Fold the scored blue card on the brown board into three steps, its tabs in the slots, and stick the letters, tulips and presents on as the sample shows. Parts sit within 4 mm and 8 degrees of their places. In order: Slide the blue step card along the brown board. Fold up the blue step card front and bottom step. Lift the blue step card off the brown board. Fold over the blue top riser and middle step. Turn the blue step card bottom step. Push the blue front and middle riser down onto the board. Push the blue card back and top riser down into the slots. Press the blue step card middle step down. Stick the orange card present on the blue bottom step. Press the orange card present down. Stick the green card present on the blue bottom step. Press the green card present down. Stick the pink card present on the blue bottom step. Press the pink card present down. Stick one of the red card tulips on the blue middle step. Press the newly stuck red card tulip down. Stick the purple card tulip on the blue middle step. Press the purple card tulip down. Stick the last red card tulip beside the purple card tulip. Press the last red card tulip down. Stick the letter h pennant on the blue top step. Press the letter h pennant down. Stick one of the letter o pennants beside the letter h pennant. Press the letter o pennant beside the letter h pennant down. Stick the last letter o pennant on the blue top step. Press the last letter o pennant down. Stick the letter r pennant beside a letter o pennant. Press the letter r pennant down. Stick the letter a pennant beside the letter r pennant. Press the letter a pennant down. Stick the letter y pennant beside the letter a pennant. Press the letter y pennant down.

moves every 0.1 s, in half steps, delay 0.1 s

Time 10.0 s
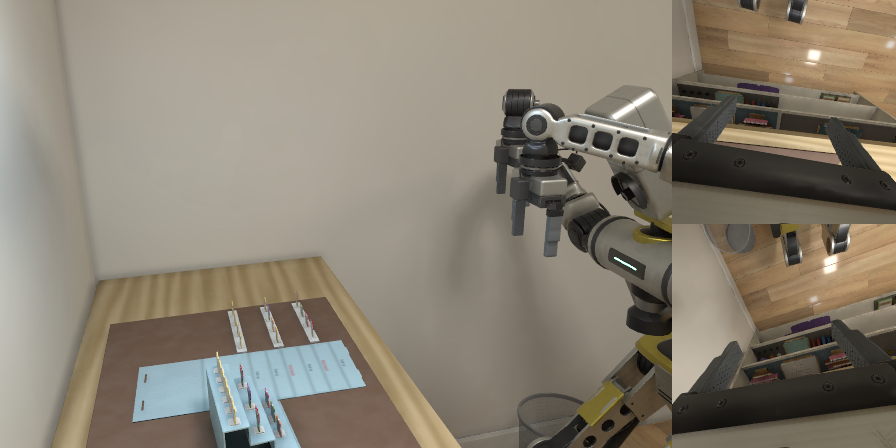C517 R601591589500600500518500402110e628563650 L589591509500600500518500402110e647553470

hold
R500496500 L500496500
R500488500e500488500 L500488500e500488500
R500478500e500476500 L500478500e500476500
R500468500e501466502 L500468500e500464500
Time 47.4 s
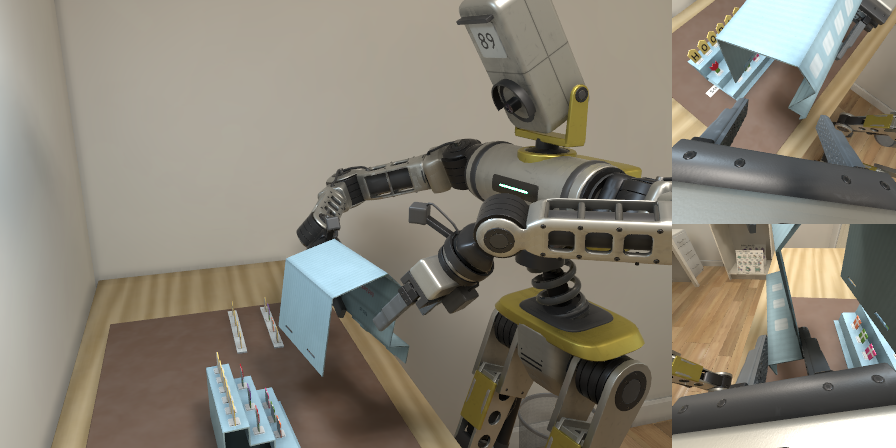C517 R507615488533542415411484457036e505588604 L521596447448577536574519565084e616550402

R483526494508500482500 L453504494443518520500
R483526491508500482500 L442510519451518516500
R486522492507500487500 L437510551465514508500e408456533
L442504585484506504500e398456547
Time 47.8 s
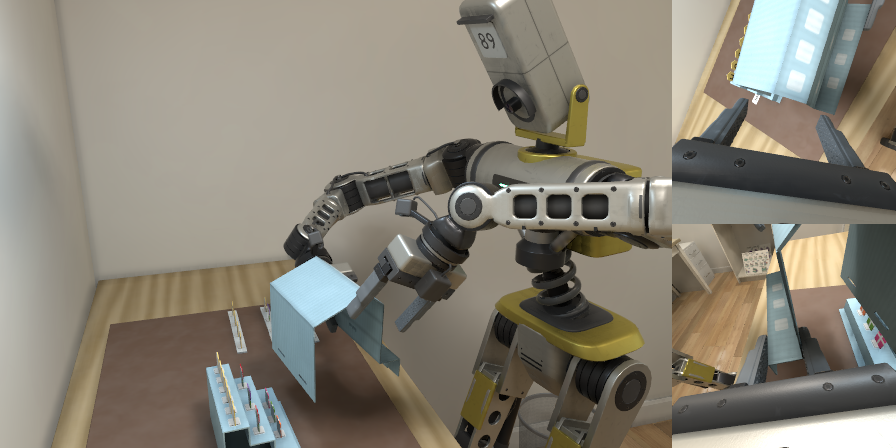C517 R503621486539542418410499456036e504591599 L510598448441580512576551540084e601542407

R498502501 L446500605e399464554
L449498610e400474562
L461502586503500494484
L481508540508500482500
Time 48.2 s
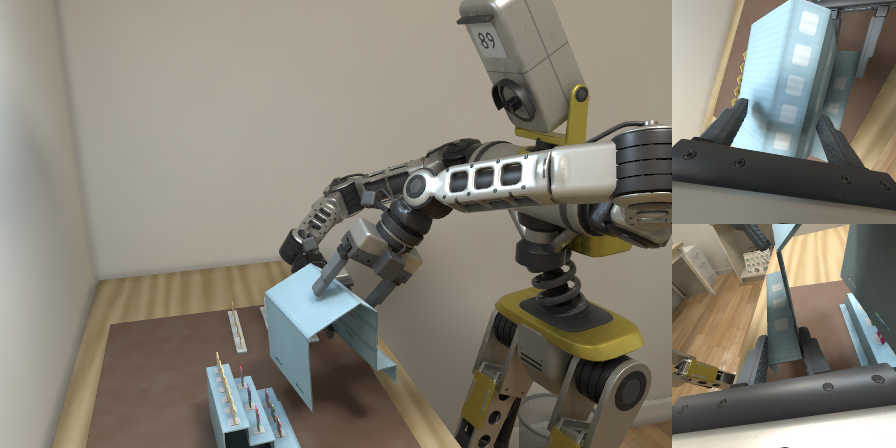C517 R502622486539542418410500457036e504591599 L498598470441580509577552537084e581536419

L496508509512500477488
L502510499513500474500
L503508501513500474493
L504508503512500473500
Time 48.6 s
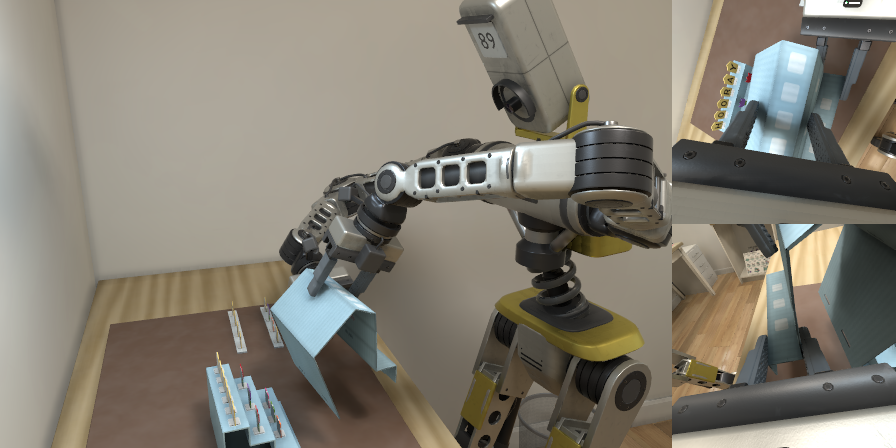C517 R503622486539542418410500457036e504591599 L497600473455588516584535541054e577539420

L504508500512500473490
L505508502512502473493
L504506503513500474495
L505506504513500474500
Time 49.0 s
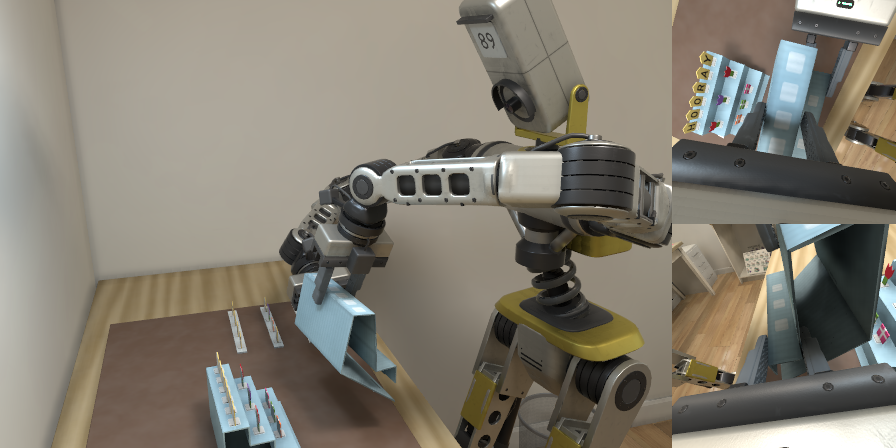C517 R503622486539543418410500456036e504591599 L498601473474593525589513543047e572543421

L504506503512500480490
L503502501506500490500
hold
L501500502
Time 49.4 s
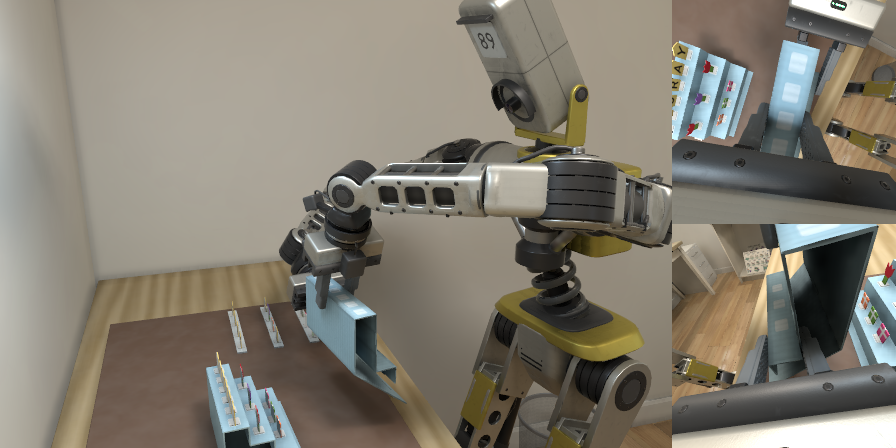C517 R502622486539543419410500456036e504591599 L499602474485594531590500544037e570545422

L500502500500500500495
hold
L500500500
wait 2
R500508500 L487514493
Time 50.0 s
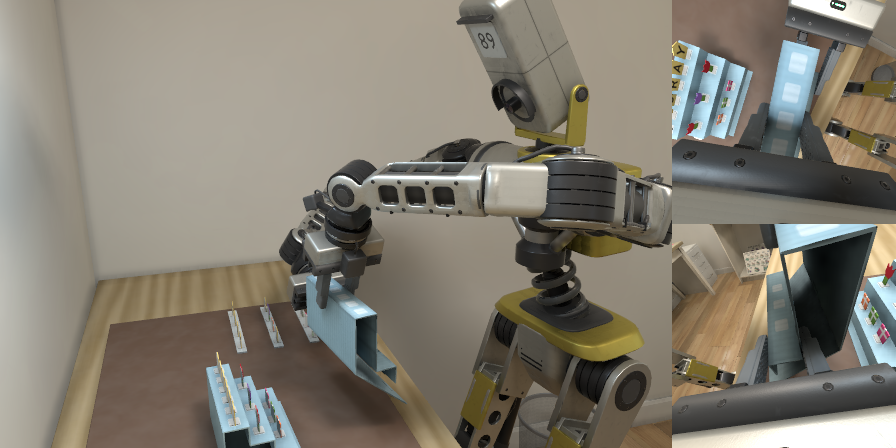C517 R503622486539543418410500456036e504591599 L499602474485594531590500544036e570545422

R500516500 L474526487
R500518500 L469536485
R503516501 L471538484
R507512501 L476544486
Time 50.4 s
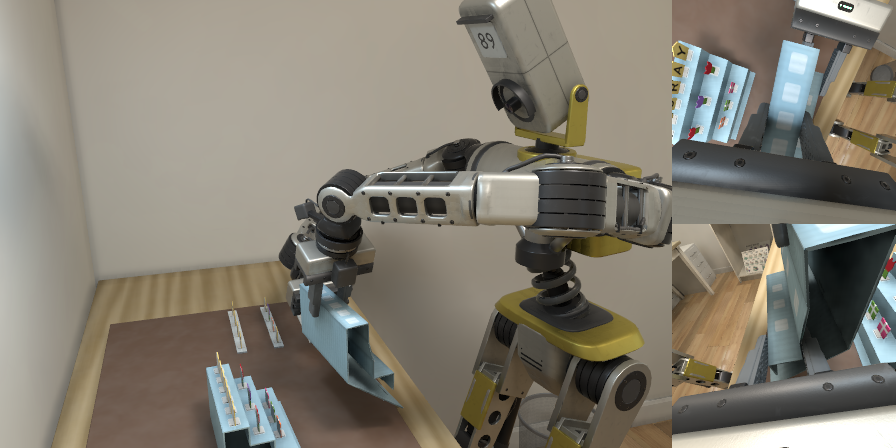C517 R502626486539543419409501458036e505593598 L495606472487593533590498543037e567550424

R506510499 L479548487
R503508498 L485552490
R502510499 L490554494e491518505
R502518499497500499500 L496562497e491518505
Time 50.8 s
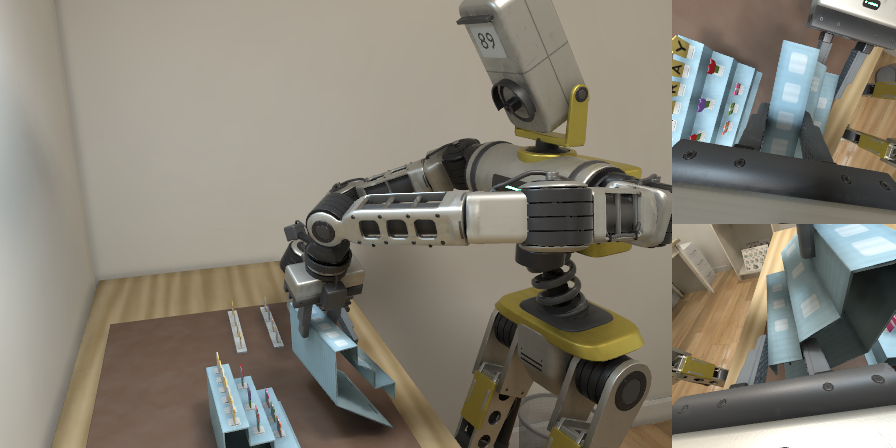C517 R502629486539543419410501457036e505595598 L491615470486593533590499543036e565554425

R501528497498500497500 L499570498
R499542498 L500572500
R499550498 L500566500
R500540500 L501552502
